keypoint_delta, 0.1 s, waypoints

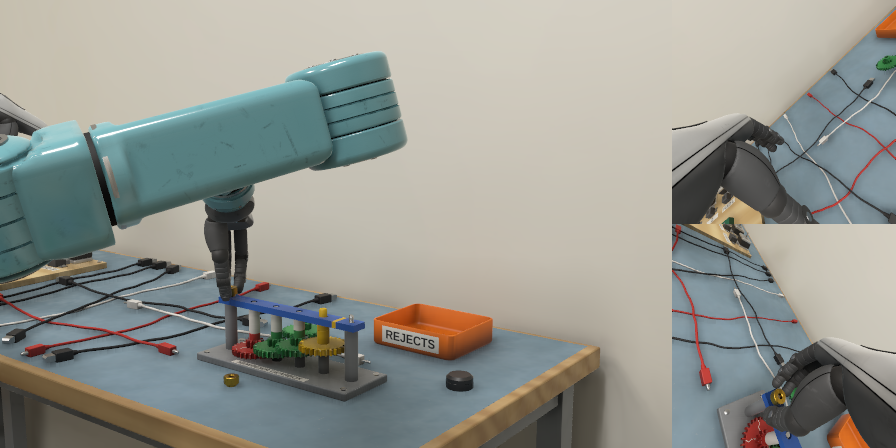R -140 281 1132, 0 100 0, 10 0 100, 23, tips 15 28 124, 24 66 125, 7 66 125. L -449 170 1288, 0 100 0, -62 0 -78, 96, tips 15 12 123, 21 -106 124, 4 -106 125. Base. Camera 375, 0 17 98, 100 1 0

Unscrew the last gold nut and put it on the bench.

R500500500477500505519500500t500500500i500499500m500500500 L500500500 B500500500
